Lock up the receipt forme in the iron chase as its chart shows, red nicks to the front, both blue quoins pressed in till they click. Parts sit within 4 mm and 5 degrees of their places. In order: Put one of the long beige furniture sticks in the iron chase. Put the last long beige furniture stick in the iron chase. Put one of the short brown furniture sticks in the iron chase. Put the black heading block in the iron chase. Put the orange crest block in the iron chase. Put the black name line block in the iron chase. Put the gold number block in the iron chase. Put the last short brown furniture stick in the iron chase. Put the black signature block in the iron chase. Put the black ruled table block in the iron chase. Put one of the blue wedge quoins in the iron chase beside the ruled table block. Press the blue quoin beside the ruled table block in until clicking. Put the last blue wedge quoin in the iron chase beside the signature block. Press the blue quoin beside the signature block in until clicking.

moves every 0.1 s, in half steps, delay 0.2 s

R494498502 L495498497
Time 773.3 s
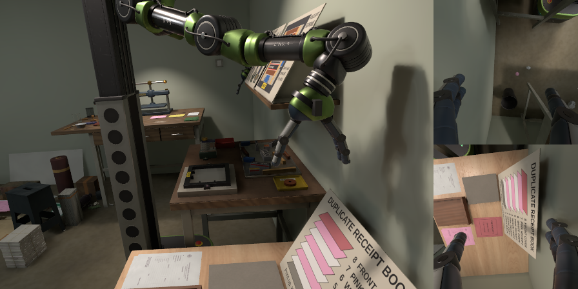C517 R548562394500600500600500500126t500425646i512574647m488574647e502491451 L550562735500600500400500501126t500575645i512426647m488426647e506475682

hold
L495502497499502498500
L496508499499504498500
L496516501499506496500
L496524501499508496500
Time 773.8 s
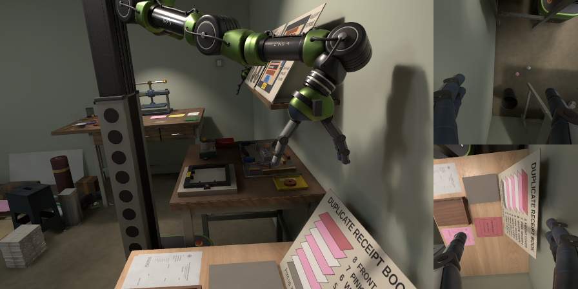C517 R548562394500600500600500500126t500425646i512574647m488574647e502491451 L550563735500600500400500502126t500575645i512426647m488426647e506475682

L497532503498512494500e484560490
L494540502498516494500e481574487
L490546501498518492500e479580486
L485550498498520492500
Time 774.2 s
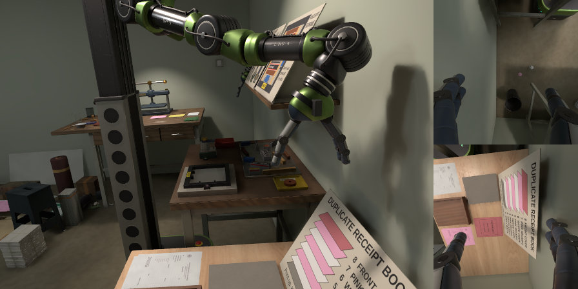C517 R548562394500600500600500500126t500425646i512574647m488574647e502491451 L550569736503600498400503508126t500575645i512426647m488426647e504485681

L480552496498522492500
L474556491500524492500
L469556489500528492500
L461556483500530492500
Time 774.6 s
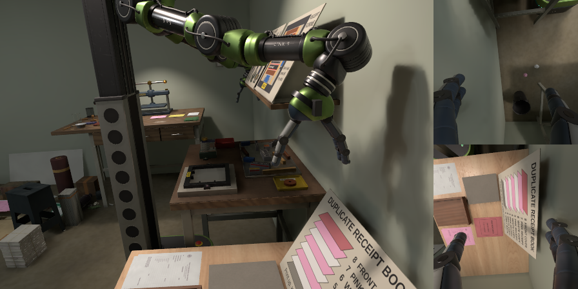C517 R548562394500600500600500500126t500425646i512574647m488574647e502491451 L548578736507600496403508521126t500575645i512426647m488426647e498501677

L454554479500530494500
L445552471501530496500
L437546465501532496500
L429540461503534497500
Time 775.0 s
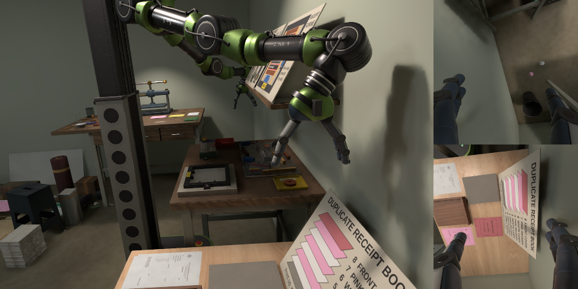C517 R548562394500600500600500500126t500425646i512574647m488574647e502491451 L540588732510599494409512539126t500575645i512426647m488426647e488520669

L421532456503534497500
L417524450504532499500
L412516446504532501500
L409510445505530503500
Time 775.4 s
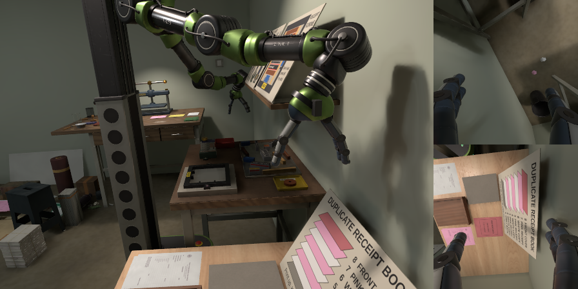C517 R548562394500600500600500500126t500425646i512574647m488574647e502491451 L527595725511599494419512557126t500575645i512426647m488426647e474536657

R497498503 L409502443503530503500
L411494442504528505500
L411488442504526505500
L413482443506524506500
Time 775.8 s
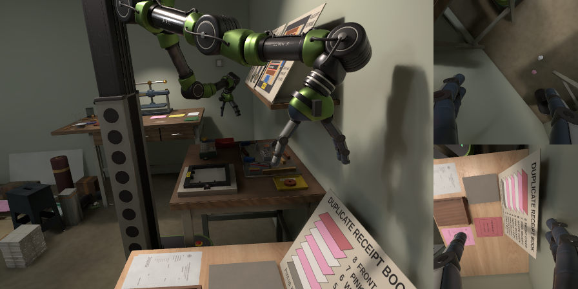C517 R548562394500600500600500500126t500425646i512574647m488574647e502491451 L511595714508600495431509572126t500575645i512426647m488426647e459547643

L416478447506522506500
L424476451504520505500
L432476456504518505500
L440478462504516505500
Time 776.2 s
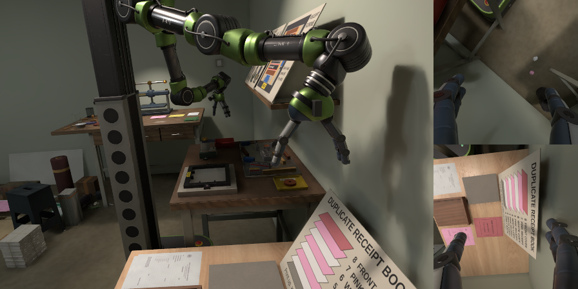C517 R548562394500600500600500500126t500425646i512574647m488574647e502491451 L496592704504600498442504581126t500575645i512426647m488426647e446551630

L451480469504512505500
L459482475502510506500
L469486482501508504500
L480490490
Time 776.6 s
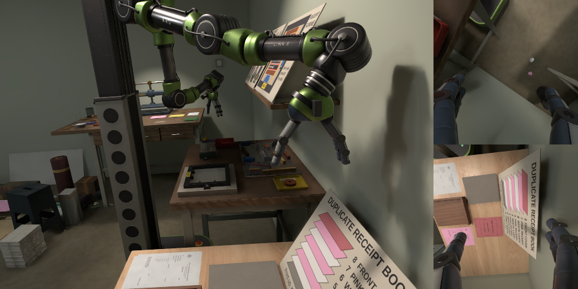C517 R548562394500600500600500500126t500425646i512574647m488574647e502491451 L487588698501600500449501586126t500575645i512426647m488426647e438552622

R497496503
hold
hold
hold
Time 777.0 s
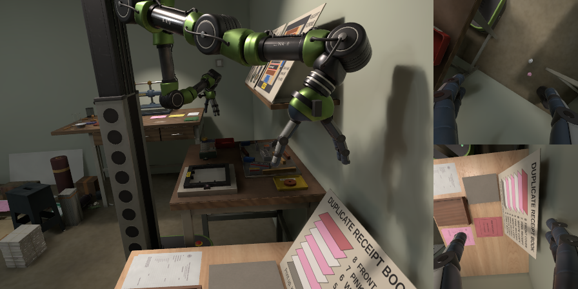C517 R548562394500600500600500500126t500425646i512574647m488574647e502490451 L485586697500600500450500587126t500575645i512426647m488426647e437552620

hold
hold
L497500503
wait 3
B499500497
B496500488
B492499474
B488499460
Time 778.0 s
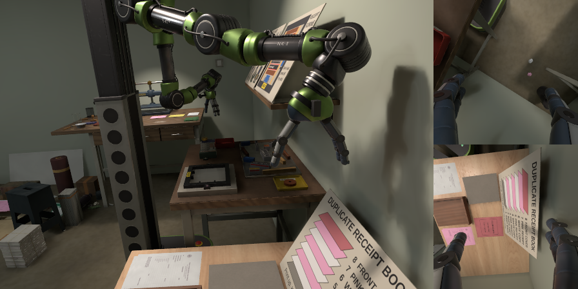C517 R545562392500600500600500498126t500425646i512574647m488574647e500490450 L486587696500600500452500588126t500575645i512426647m488426647e437552620

L494498500 B484499448
B480499439
B478498432
B478498429
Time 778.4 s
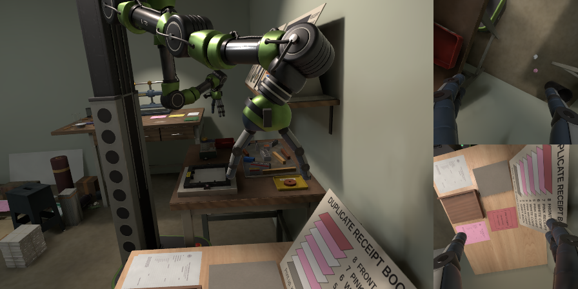C517 R511562374500600500599500483126t500425646i512574647m488574647e475491438 L498586684500600500465500594126t500575645i512426647m488426647e438552616

B478499429
B479499432
B481499437
B483499446
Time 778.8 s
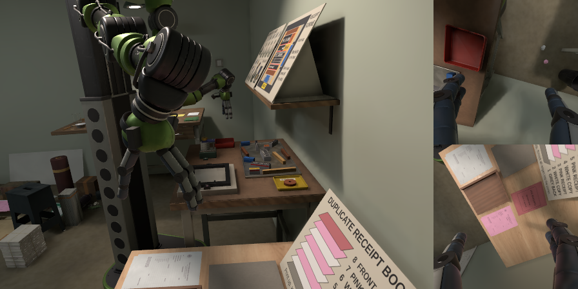C517 R458562359500600500593500462126t500425646i512574647m488574647e437491429 L512586663500600500486500599126t500575645i512426647m488426647e439552610

B487499458
B491499472
B496500486
hold
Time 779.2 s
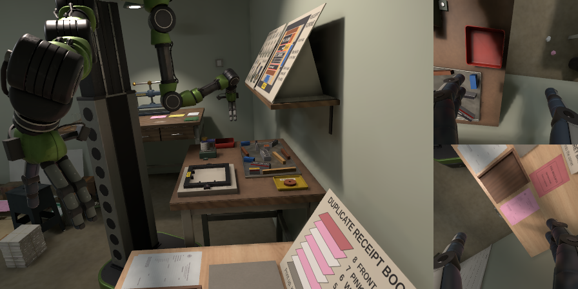C517 R424562355500600500587500451126t500425646i512574647m488574647e413490427 L517586650500600500499500600126t500575645i512426647m488426647e439552607

hold
hold
hold
hold
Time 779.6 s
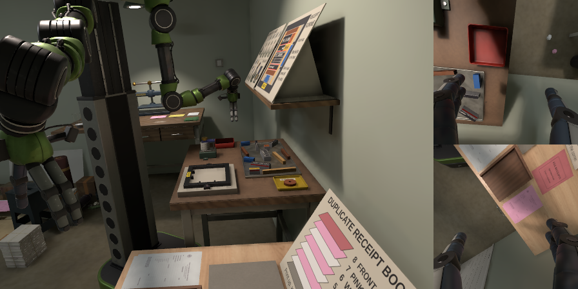C517 R424562355500600500587500450126t500425646i512574647m488574647e412490427 L519587649500600500500500600126t500575645i512426647m488426647e439552606

L504502486499508496500t500494500i500506500m500506500
L517508467498516494500t500488500i500512500m500512500
L528514443497526490500t500488500i500512500m500512500
L537516425498534486500t500489500i500511500m500511500
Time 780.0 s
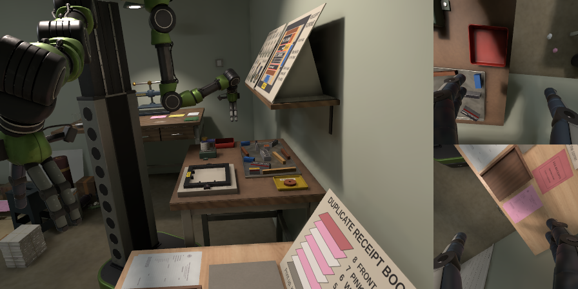C517 R423562355500600500587500450126t500425646i512574647m488574647e411490427 L519587647501600500504500600121t500570646i512432647m488432647e438552606

L544520407498542482500t500489500i500511500m500511500
R499496504 L550522392498548480500t500489500i500511500m500511500
L553524383499552477500t500489500i500511500m500511500
L557526380499554475500t500489500i500511500m500511500
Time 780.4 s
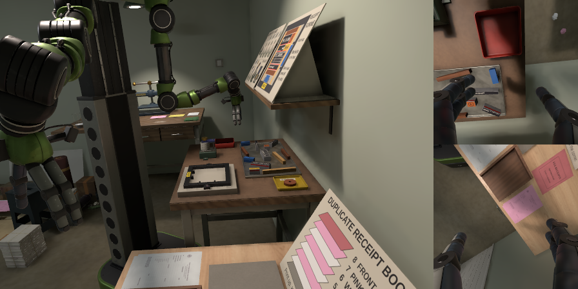C517 R423562355500600500587500450126t500425646i512574647m488574647e411490427 L527590631510599498528499596093t500556646i512446647m488446647e433552606

L560526376500554475500t500489500i500511500m500511500
L562526376502554474500t500489500i500511500m500511500
L562524378505554475500t500489500i500512500m500512500
L564522377505552477500t500488500i500512500m500512500
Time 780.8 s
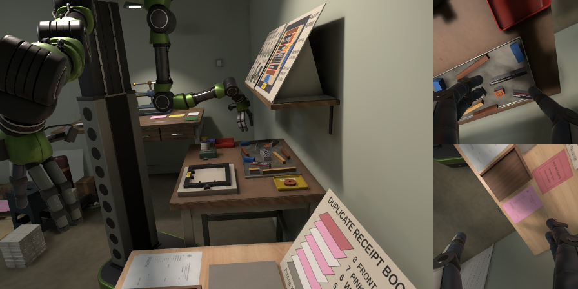C517 R423562355500600500587500450126t500425646i512574647m488574647e412490427 L538595609523597494557492582067t500543646i512458647m488458647e430552607

L565518379504552480500t500488500i500512500m500512500
L567516378505552482500t500488500i500512500m500512500
L569518380507552483500t500488500i500512500m500512500
L568522384510552484500t500492498i500506499m500506499
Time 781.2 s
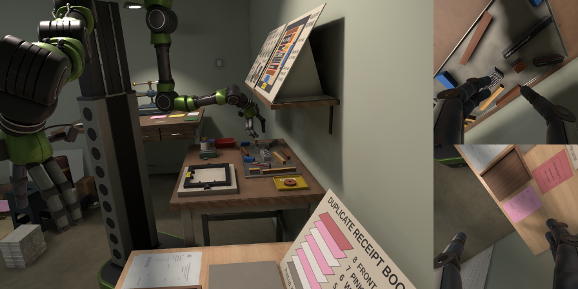C517 R423562355500600500587500450126t500425646i512574647m488574647e412490427 L550599586532594489578481559040t500529646i512472647m488472647e436552607

L560534397513550489500t500497500i500503500m500503500
L551542415516548497500t500494498i500505499m500505499
L538544440516540505500t500487496i500510497m500510497
L528538462514532510500t500497499i500503499m500503499
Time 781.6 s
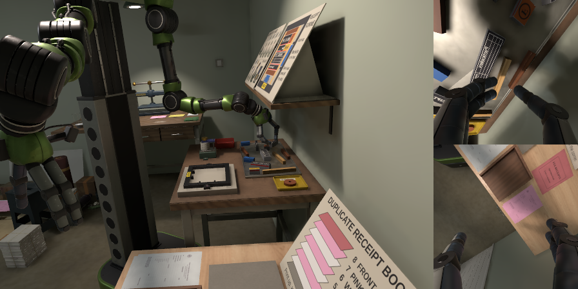C517 R423562355500600500587500450126t500425646i512574647m488574647e412491427 L561604567533593487591472531025t500521645i512479647m488479647e447552603

L515524483509518510500t500503502i500499501m500499501
L506510494t500507503
hold
L499500503
